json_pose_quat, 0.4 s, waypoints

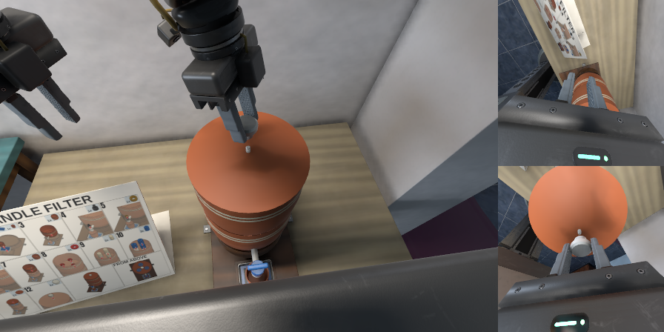R 371 -35 442, -13 -21 -97, 87 -50 0, 37. L 382 221 471, 0 0 -100, 87 -49 0, 24. Base. Head -7 57. Camera 120 -9 717, 54 -7 -84, -13 -99 0
{"right": {"position": [0.371, -0.035, 0.442], "rotation": [0.061, 0.858, 0.498, -0.110], "gripper": 0.037}, "left": {"position": [0.382, 0.221, 0.471], "rotation": [0.002, 0.864, 0.504, 0.000], "gripper": 0.024}, "base": [0.000, 0.000, 0.000], "head": [-0.131, 1.000]}

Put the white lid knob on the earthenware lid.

{"right": {"position": [0.370, -0.037, 0.433], "gripper": 0.033}, "left": {"rotation": [0.003, 0.864, 0.504, 0.000]}}
